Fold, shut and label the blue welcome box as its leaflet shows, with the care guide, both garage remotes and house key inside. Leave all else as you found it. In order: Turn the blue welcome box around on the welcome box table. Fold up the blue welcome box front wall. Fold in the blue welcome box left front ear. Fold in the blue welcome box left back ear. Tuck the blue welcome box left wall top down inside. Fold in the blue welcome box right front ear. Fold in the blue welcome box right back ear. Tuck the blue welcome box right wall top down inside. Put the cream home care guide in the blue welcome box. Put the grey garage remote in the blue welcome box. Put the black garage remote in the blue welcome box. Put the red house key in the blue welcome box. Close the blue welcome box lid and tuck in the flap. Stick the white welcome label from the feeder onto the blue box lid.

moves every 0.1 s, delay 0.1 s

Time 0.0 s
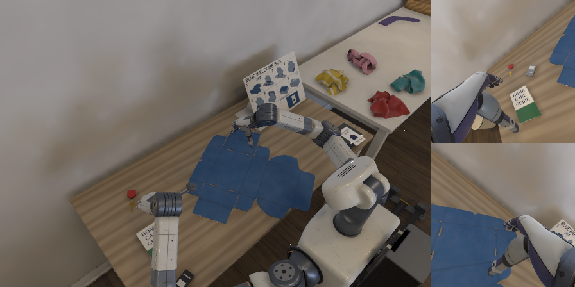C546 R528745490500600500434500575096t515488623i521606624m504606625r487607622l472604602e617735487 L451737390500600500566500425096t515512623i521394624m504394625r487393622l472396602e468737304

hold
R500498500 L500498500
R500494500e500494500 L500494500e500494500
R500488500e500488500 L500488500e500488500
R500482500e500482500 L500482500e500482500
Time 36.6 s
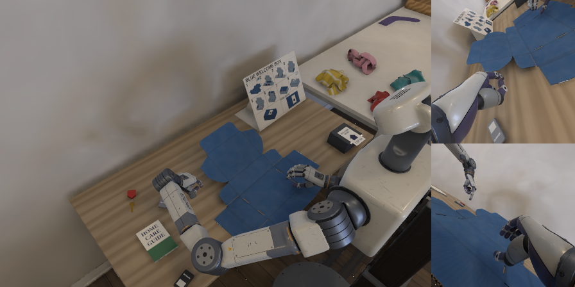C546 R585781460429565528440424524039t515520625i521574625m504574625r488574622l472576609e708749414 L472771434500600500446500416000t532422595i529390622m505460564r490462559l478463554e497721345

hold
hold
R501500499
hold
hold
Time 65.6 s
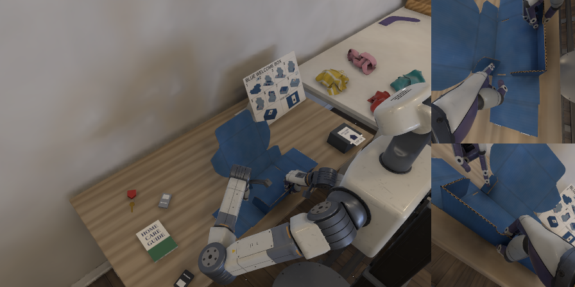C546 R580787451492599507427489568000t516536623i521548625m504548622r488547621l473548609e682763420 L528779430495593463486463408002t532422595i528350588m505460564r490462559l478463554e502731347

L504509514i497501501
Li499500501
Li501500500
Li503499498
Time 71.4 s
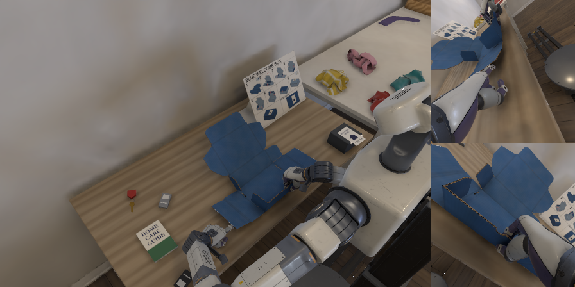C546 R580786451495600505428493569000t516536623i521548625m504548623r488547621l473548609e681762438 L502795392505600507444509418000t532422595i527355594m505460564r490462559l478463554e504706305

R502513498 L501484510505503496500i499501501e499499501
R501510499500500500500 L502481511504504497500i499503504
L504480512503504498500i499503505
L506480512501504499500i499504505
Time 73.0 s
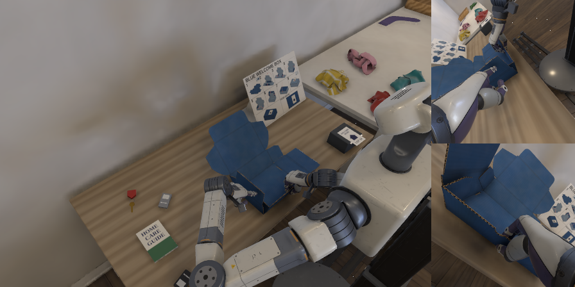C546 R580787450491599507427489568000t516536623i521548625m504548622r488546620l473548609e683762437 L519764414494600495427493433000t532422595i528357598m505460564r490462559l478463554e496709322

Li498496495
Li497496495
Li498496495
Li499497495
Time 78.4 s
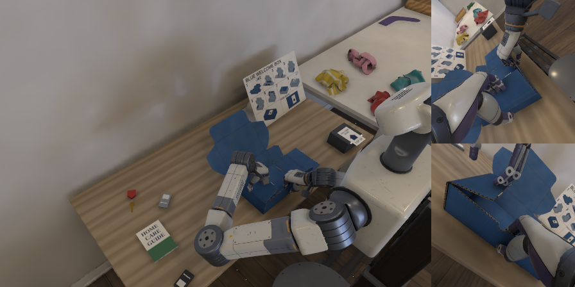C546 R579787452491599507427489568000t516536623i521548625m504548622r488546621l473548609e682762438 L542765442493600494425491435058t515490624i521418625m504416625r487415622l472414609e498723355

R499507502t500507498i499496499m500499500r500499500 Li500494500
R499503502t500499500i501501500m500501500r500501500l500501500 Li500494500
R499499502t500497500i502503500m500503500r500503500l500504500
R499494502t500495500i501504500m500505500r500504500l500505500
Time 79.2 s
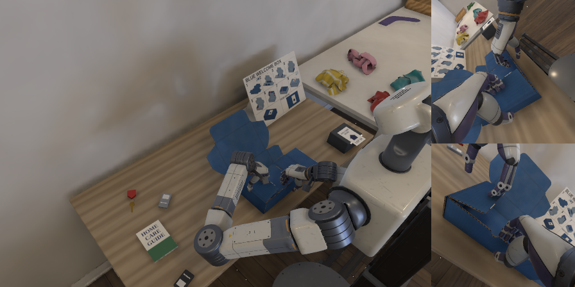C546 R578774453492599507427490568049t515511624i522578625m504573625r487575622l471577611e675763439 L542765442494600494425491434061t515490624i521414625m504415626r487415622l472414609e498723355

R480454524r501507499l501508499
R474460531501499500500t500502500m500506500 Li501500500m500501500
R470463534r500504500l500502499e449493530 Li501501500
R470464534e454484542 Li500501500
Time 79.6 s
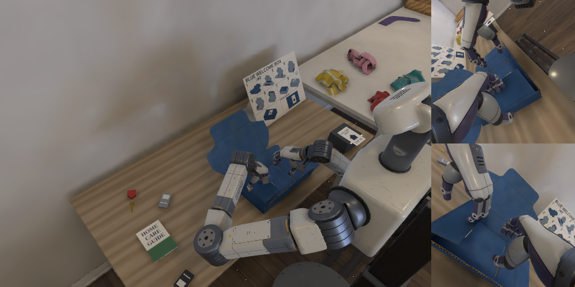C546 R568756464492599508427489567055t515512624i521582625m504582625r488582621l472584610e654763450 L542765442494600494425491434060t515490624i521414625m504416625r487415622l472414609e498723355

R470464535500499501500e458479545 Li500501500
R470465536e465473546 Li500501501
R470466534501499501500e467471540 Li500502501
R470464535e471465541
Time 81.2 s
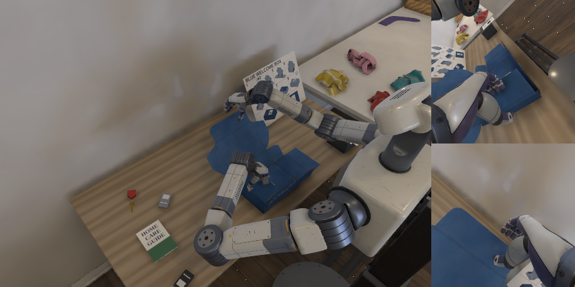C546 R518740522491599508425487565055t515512624i521582625m504582625r488582622l472584609e617726486 L542765442494600494425491435059t515490624i521417625m504416625r487415622l472414609e498723355

R513531486
R516524483
R515508483
R513492485 Li501497500
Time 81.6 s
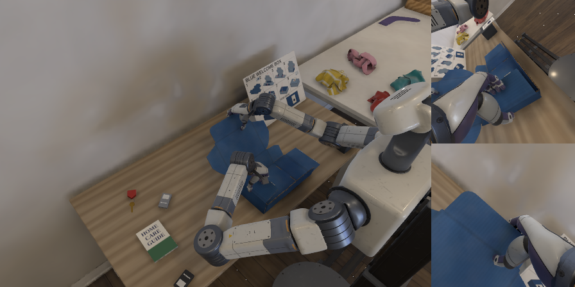C546 R524749516490599509426486565055t515512624i521583625m504582625r488582622l472584609e624734484 L542765442494600494425491435059t515490624i521417626m504416625r487415622l472414609e498723355

R516479480
R521474475
R524472472l501500500
R525473471i501498501
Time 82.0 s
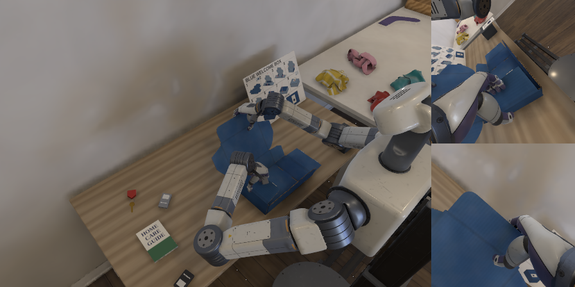C546 R532738506489599509426486565055t515512624i521582625m504582625r488582622l472584609e628735484 L542765442494600494425491435059t515490624i521416626m504416625r487415622l472414609e498723355

R526475470
R528479469i500499500e508500503
R528481468
R529483467 Li499498499
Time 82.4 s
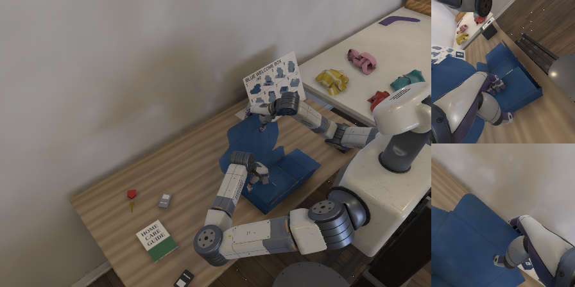C546 R544729493489599509426486565055t515512624i521581625m504582625r487582622l473584609e631736485 L542765442494600494425491434059t515490624i521416626m504416625r487415622l472414609e498723355

R530487466i500501500
R530491466
R528495468
R524496471e503503499
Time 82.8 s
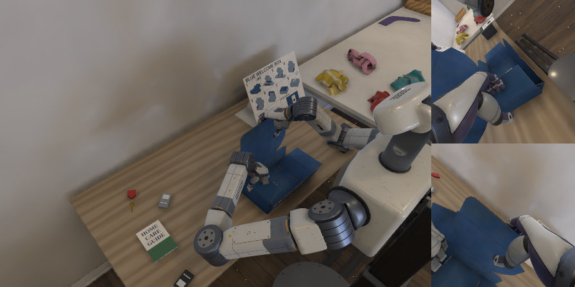C546 R556725479489599509426486565055t515512624i521582625m504582625r488582622l473584609e633739484 L542765442494600494425491435060t515490624i521415625m504416625r487416622l472414609e498723355

R520498476e507492511
R516499482e511481521 Li500499501
R510500490e509484517
Ri500499500 Li501500501
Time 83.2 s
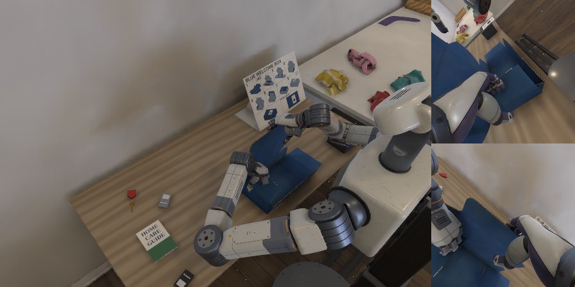C546 R563724472490599510426486565055t515512624i521583625m504582625r488582622l473584609e637734489 L542765442494600494425491435060t515490624i521415626m504416625r487416622l472414609e498723355

hold
hold
Li500501500
L500501499500499500500t500507500i500494500m500494500r500493500l500494499
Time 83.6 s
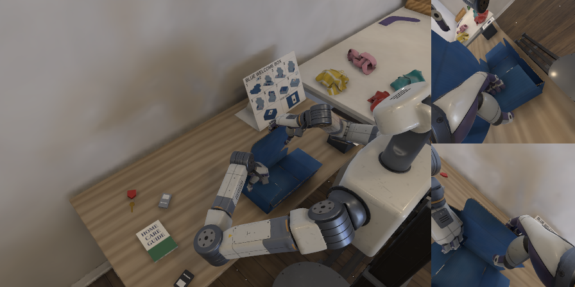C546 R563724472490599509426486565055t515512624i521582625m504582625r488582622l473584609e637733489 L542765442494600494425491434060t515490624i521415626m504416625r487416622l472414609e498723355

L500501498500495500500t500518500i500480499m500482500r500483500l500485495
Ri500498500 L500500496501491500500t500521499i500474496m500480500r500479500l500484494
L500500494501486499500i500478494m500485500l500489495
L502500493501482499500i500492497m500491500
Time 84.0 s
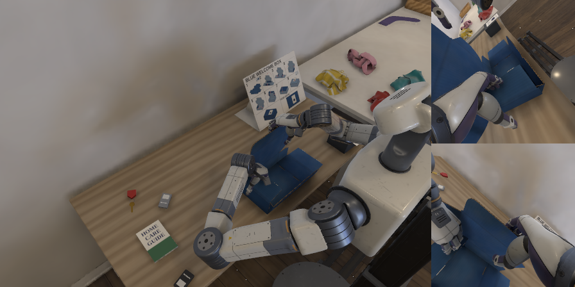C546 R563724472490599509426486565055t515512624i521582625m504582625r488582622l473584609e637733489 L542765440495600494433493426096t515510624i521392623m504398626r487395622l472397603e498723351

L503501492501481499500i500501500m500494499
L503501493501481500500i500503501m499496499
L504501493501481501500
Ri500499500 L505500493502481502500
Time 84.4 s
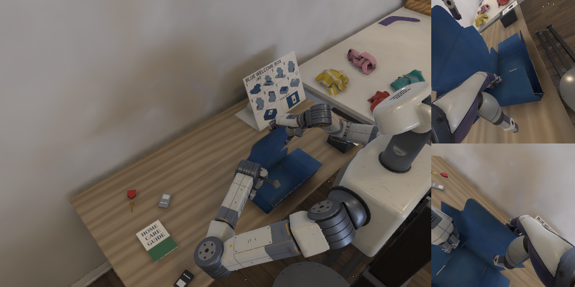C546 R563724472490599509426486565055t515512624i521581625m504582625r488582622l473584609e637733489 L543765437497600495457494410096t515512623i521394624m504391625r487393622l472396602e499725345

L506500492502481503500
L507501493502481503500m500501500
L508501494502481503500
L509500495501481504500m500502500
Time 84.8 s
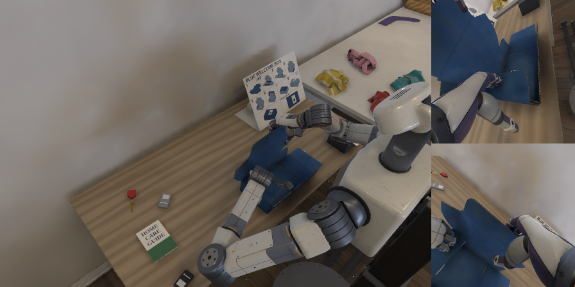C546 R563724472490599509426486565055t515512624i521581625m504582625r488582622l473584609e637733489 L546765434494600497483496401096t515512623i521394624m504392625r487393622l472396602e502730342

L509500495501481504500e509515508
L510501496501482504500
L510501496501482504500i500501500
L511501497501481504500
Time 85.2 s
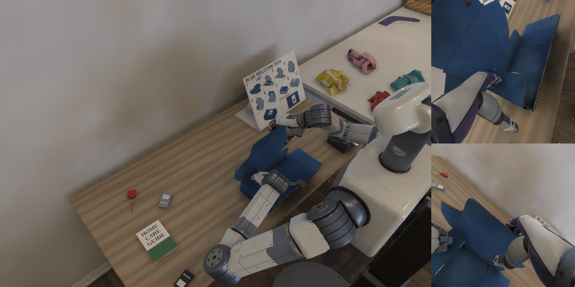C546 R563724472490599509426487565055t515512624i521581625m504582625r488582622l473584609e637733489 L549765433490599497511498401096t515512623i521394624m504393625r487393622l472396602e507737346

L511502499502481504500
L511503501504482505500i500502501
Ri500500499 L511505502506482506500i500502501
Ri500500499 L510506502507482506500i500503501
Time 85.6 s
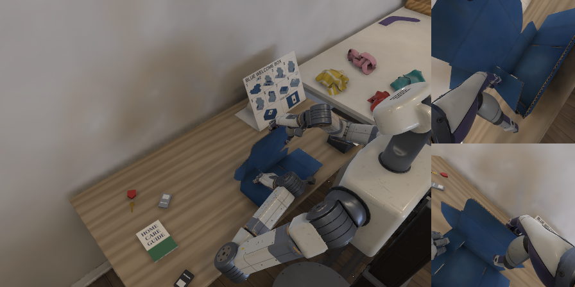C546 R563724472490599509426487565055t515512624i521581625m504582625r487582622l473584609e637733489 L554766433484599500537506407096t515512623i521395624m504393625r487393622l472396602e516746352

Ri500501500 L509507502509485507500
Ri500500501 L508508501511487508500e517512504
L506509501512489509500i501503501
L505508502511491508500i501504501
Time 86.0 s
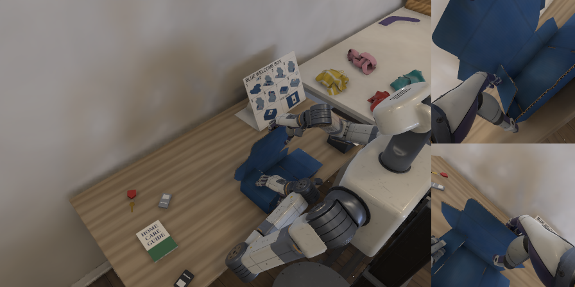C546 R563724472490599509426486565055t515512624i521582626m504582625r487582622l473584609e637733489 L556769434472596511554524419096t515512623i521397625m504393625r487393622l472396602e524752354

R500501500 Li501505501
Li500505501
L500501500500500500500i500506502
R500500500 Li500506502
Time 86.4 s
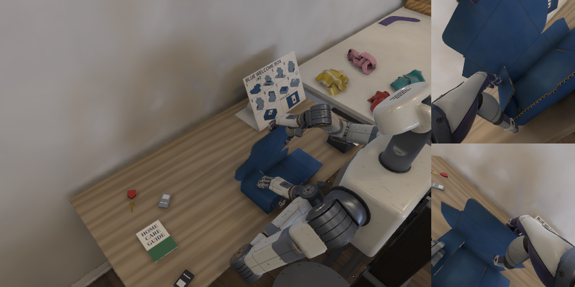C546 R563724472490599509426486565055t515512624i521582626m504582625r487582622l473584609e637733489 L557770434468594514556531423096t515512623i521400625m504393625r487393622l472396602e526753354

Li500506502
Li500504501
Li500502500
hold
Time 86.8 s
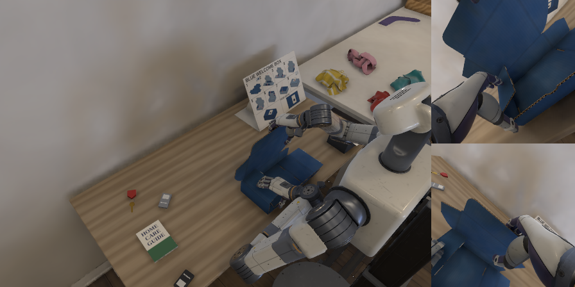C546 R563724472490599509426486565055t515512624i521582626m504582625r488582622l473584609e637733489 L557770434468594515556531423096t515512623i521402626m504393625r487393622l472396602e526753354

Lt500490502i500505501m500507501r500506500l500504502
L499502501501500502500i500504500m500513501r500512500l501509505
L499503502503500504500t500492501i500503499m500513500
L498503503504500505500t500501500m500504500r500504500l500506503
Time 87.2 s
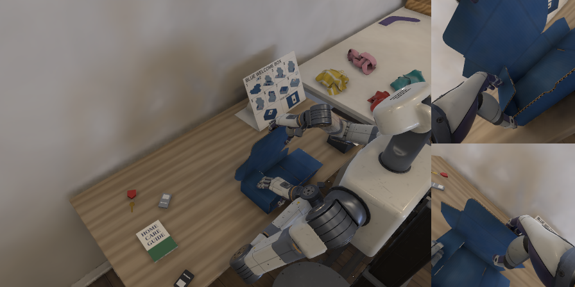C546 R563724472490599509426486565055t515512624i521582626m504582625r488582622l473584609e637733489 L557771435465592516555534424085t515504625i520404626m504405625r487404622l472403606e526753354

L498503503504501505500i501503500m500503500r500503500l500501501
L498502503503501505500t500493501r500505500l500503501
L498502503502500504500t501478502i500508502m500505500
Ri500499499 L498502503502500503500t501466500i500514501m500508499
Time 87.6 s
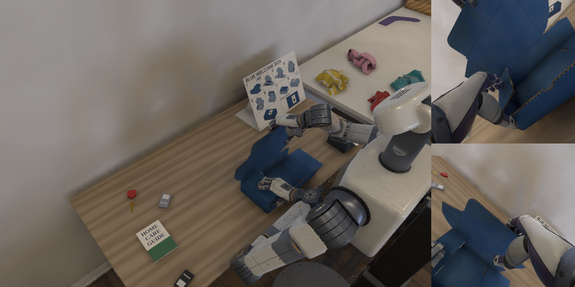C546 R563724472490599509426486565055t515512624i521582626m504582625r487582622l473584609e637733489 L556772436459589521552541425078t515500625i521406626m504408625r488409622l473410609e526753353

L498501503503500503500t502469499i499514501
L498501503503500504500t501482498i500510499m500506499r500504500l499500500
L499501503502500504500t501489497i500513498m500512500r500513500l499509500e504502498
Lt500497498m500512500r500517500l499514500
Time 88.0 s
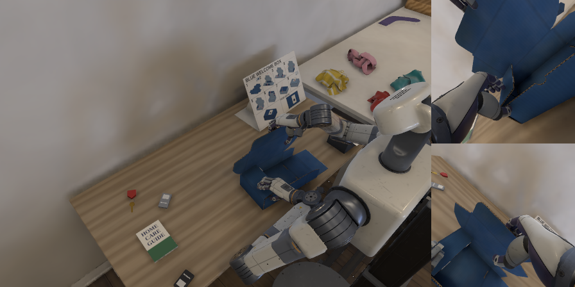C546 R563724472490599509426486565055t515512624i521582625m504582625r487582622l473584609e637733489 L555772437455586524550547427042t516476625i520420626m504418624r488414622l473414610e526754353

L500501501t500502499i501507499r500515500l500514499
Lt500501500i501505500m500506500r500510500l500509499
Ri500498500 L500501500500500500500r500506500
Ri500498501 L500501500t500501500i500503500
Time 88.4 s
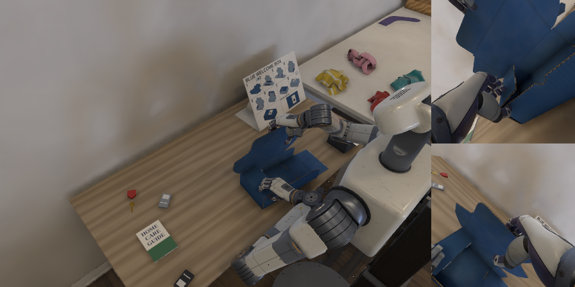C546 R563724472490599509426486565055t515512624i521582625m504582625r487582622l473584609e637733489 L555772437454585524549547427035t515477624i521425625m504428625r488430622l473429609e527754353

L500501500499500500500r500503500l500502500
L500503502492500500500m500501500l500502500e506504505
L501506504484500500500t500501501l500502500e516510508
Ri501499500 L501508505480500500500e526514508
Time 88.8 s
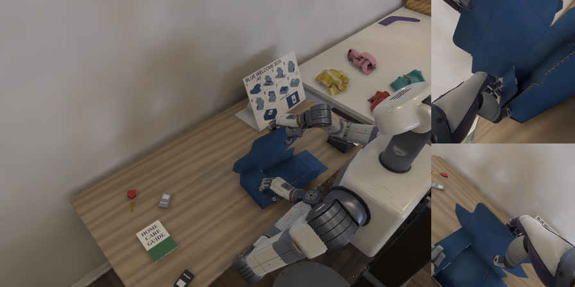C546 R563724471490599509426486565055t515512624i521582626m504582625r488582622l473584609e637733489 L555773438454587515549539422036t515478624i521426625m504430625r488433622l472431609e530756355

L501507505481500501500t500501500e529514508
L500505502488500501500r500501500l500501500e520509505
L500502501495500500500m500500501
hold
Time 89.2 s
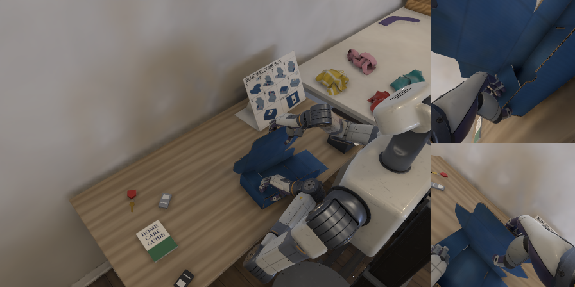C546 R563724472490599509426486565055t515512624i522582626m504582625r487582622l473584609e637733489 L555774438453588499549525417037t515480624i521427625m504430625r488434622l472432609e538760357

hold
hold
Ri499499499 Lt500507500m500497500r500493500l500493500
Lt500512499m500494499
Lt501513499m500492499
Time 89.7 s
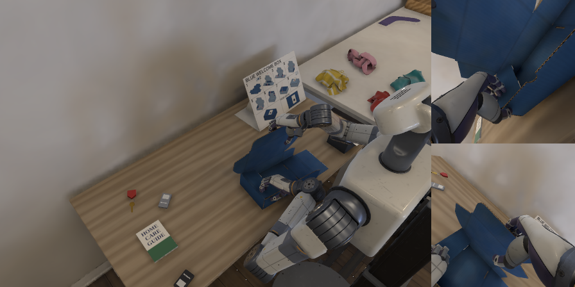C546 R563724471490599509426486565055t515512624i521581625m504582625r488582622l473584609e637733489 L555774438453588499549525417040t515484624i521427625m504429625r488431622l472429609e538760357

Lm500497500
Lt500501500i501500501m500502501
Lt500495501
Lt499494501m500503500
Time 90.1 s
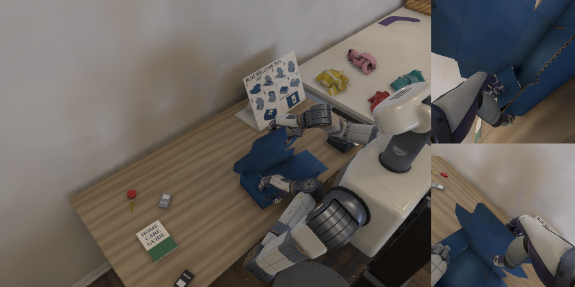C546 R563724471490599509426486565055t515512624i521581625m504582625r488582622l473584609e637733489 L555774439453588499549525417051t515493623i521428626m504425625r488427622l472425609e538760357

Ri500500501 Li501500501
Li501500500
Lt500499500
Lt500499500i500499499
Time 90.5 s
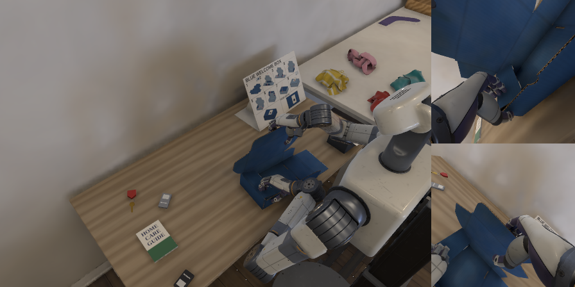C546 R563724472490599509426486565055t515512624i521582626m504582625r488582622l473584609e637733489 L555774438453589499549525417045t515488624i522427626m504427625r488427622l472425609e538760357

Li499498499
Li498498499
Ri501499500 L499500500497500497500i498499499e505502499
L498498501491501493500i498500500e513505502
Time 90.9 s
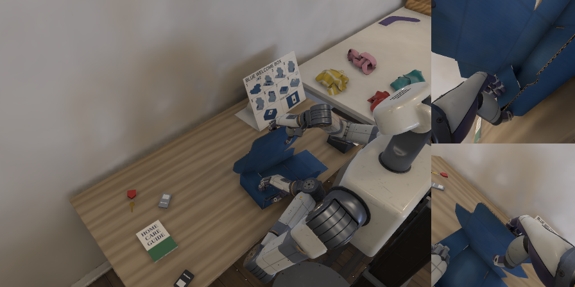C546 R563724472490599509426486565055t515512624i521582626m504582625r487582622l473584609e637733489 L555774438455589498549523416045t515487624i520426625m504427625r488427622l472425609e539760357

L497497502486502490500i499501501
Ri500498499 L497497502484502489500i501503501
L496497503484504489500i503506501e498496520
L496497503484506490500i504506501e493494520
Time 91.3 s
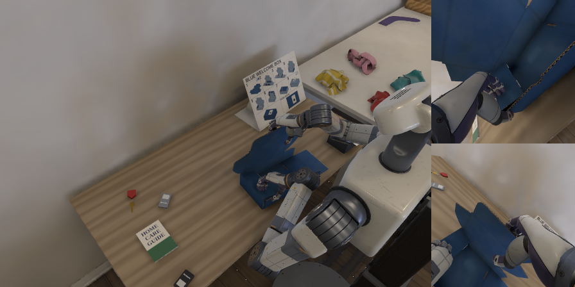C546 R563724472490599509426486565055t515512624i521581625m504582625r487582622l473584609e637733489 L555773439468593480548497412045t515487624i520428626m504427625r488427622l472425609e541760362

L496497502486509493500i503506500
L497498500489513496500t500499499i502502499
L497500499493516498500t500499500i500497499
L496500499495518498500i497494499
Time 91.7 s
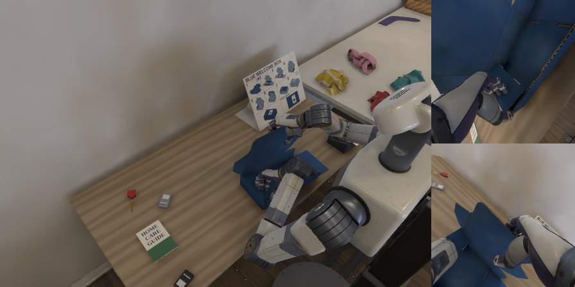C546 R563724472490599509426486565055t515512624i521581625m504582625r487582622l473584609e637733489 L553772439469590470531480407041t515486624i523433625m504427625r488427622l472425609e537758366

L496500500497519498500i497492499
Ri499500500 L495500500498519496500i496490500
Ri499500501 L495500500499518494500i496489501
L494500500500518493500i497495501
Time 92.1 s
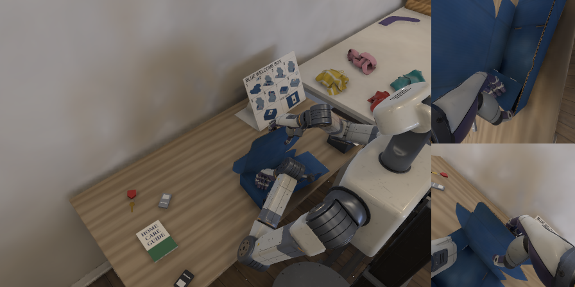C546 R563724472490599509426486565055t515512624i521582625m504582625r488582622l473584609e637733489 L552772439467591476503475403046t515486624i519424624m504427625r488427622l472425609e531755362

L494500500500518493500i500501501
L494501501500519493500i504506502
L495501501499519493500
L495502501499518493500i504508501
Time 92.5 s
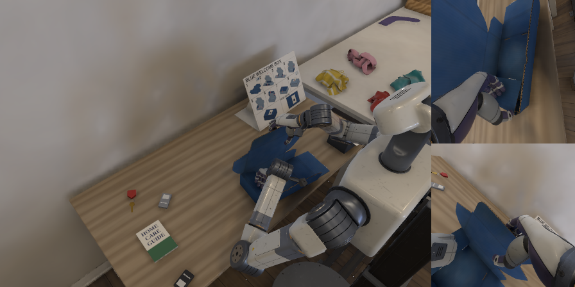C546 R563724472490599509426486565055t515512624i520582626m504582625r488582622l473584609e637733489 L550772440470594484474476406044t515486624i521426627m504427625r488427622l472425609e525752357

Ri501499500 L495502501500518493500i503509499
L495502501501518493500i502505499
L495502501501517492500i500497499
Ri500500499 L494502502501517491500i497494499
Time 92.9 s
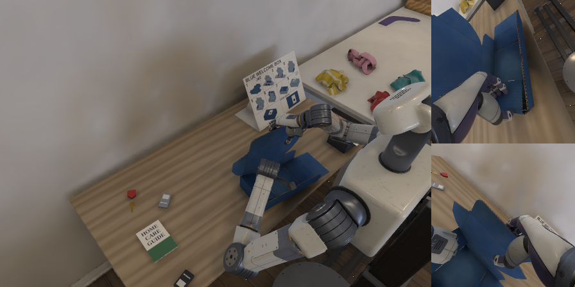C546 R563724472490599509426486565055t515512624i521581626m504582625r487582622l473584609e637733489 L548773440477597491449481416041t515486624i523433626m504427625r488427622l472425609e519749354

L495503502501516489500i497494499
L495503502501515488500i496493499
L495503502502514488500i497494500
L495504502504514488500t500500499i500499500m500499501
